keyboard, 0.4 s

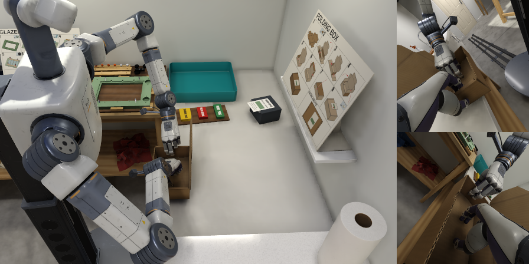R -96 1035 821, 26 97 2, 5 -3 100, 45, tips 17 19 124, 24 79 125, 6 79 125, -10 40 66, -21 39 59. L -112 1016 960, 15 98 -14, -6 15 99, 5, tips 16 -37 123, 23 -57 124, 6 -58 124, -11 -43 56, -22 -42 51. Base. Camera 1854, 1 68 73, 100 -1 0

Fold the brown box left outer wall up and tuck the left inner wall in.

R> z13 thumb 0 -3 0 index 0 1 1 L> f14 x5 thumb -1 2 1 middle 0 -2 1
